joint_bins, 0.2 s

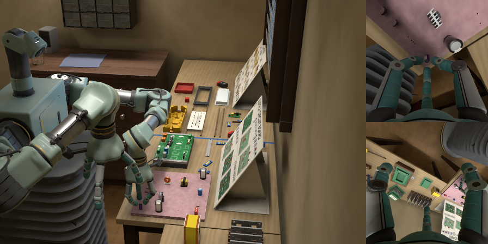R joints 119 60 -85 111 -123 146 89, 386 -320 318, 0 0 -100, 0 100 0, 142, tips 0 -82 147, 71 41 147, -71 41 147. L joints 81 13 -91 113 -135 110 54, 385 -9 40, 0 0 -100, 98 -18 0, 20, tips 0 18 146, 15 -9 147, -16 -9 147. Torso joints 293. Base. Camera 708 -1236 984, -12 88 -46, 99 14 0

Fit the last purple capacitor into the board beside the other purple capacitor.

128 128 128 128 128 128 128 255 128 128 128 128 128 128 128 128 128 126 128 126 127 126 126 128 36 128 128 128 128 128 128 128 128 128 128 128 128 128
